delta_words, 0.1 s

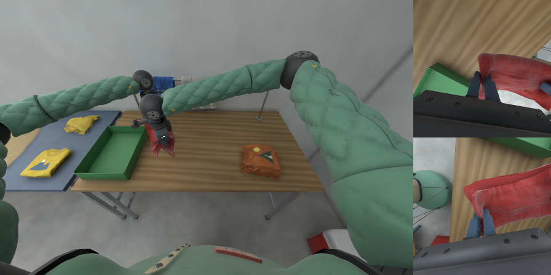R -196 480 426, -6 99 11, -42 -12 90, 8. L -272 481 586, 5 99 -11, 42 -13 -90, 12. Base. Head 0 46. Camera 730, 0 73 69, 100 0 0

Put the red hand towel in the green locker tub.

R right 2 tipaway 0 close 3 L right 2 away 1 tipaway 0 close 4 B499503500
